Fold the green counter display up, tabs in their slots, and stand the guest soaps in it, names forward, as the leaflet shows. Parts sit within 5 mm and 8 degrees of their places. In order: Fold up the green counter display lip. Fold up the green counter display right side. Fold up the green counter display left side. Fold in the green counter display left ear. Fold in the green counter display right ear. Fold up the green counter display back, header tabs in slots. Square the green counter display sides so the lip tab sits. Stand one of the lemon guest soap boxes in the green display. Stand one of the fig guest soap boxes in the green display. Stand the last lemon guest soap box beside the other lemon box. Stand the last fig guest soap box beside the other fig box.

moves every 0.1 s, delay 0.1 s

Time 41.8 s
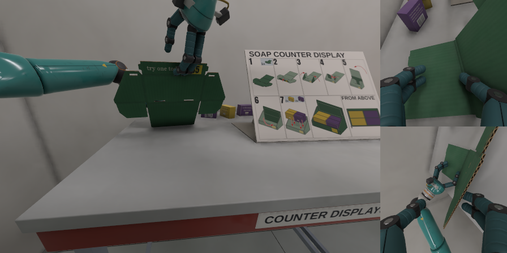C518 R491486339455568558542573447066t500458646i512540647m488541646e583425276 L477533379565574519505520402061t500537644i512460647m488459647e414496298 E507519

R508536470i500499500e512512502 L500527497t500527500
R507540474 L500522498
R506541478i500500499 L500515498t500528500
R504534484 L500507499
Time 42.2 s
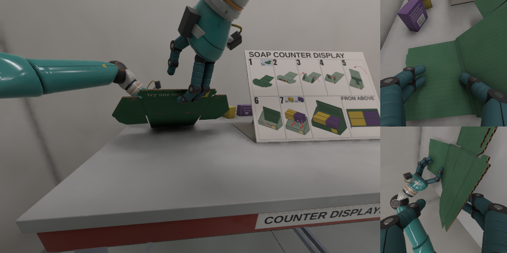C518 R494503325455568558541573446066t500458646i512540647m488541646e589434278 L477533379564574519505520402063t500539645i512460647m488459647e414495298 E507519

R502522490i500501500 L500501500t500521500i500503500m500503500
R500511494e500503502 L500500499t500493499i500513498m500514498
Re499497500 Lt500468495i500523496m500524496
R500501500 Lt500458491i500525494m500525494
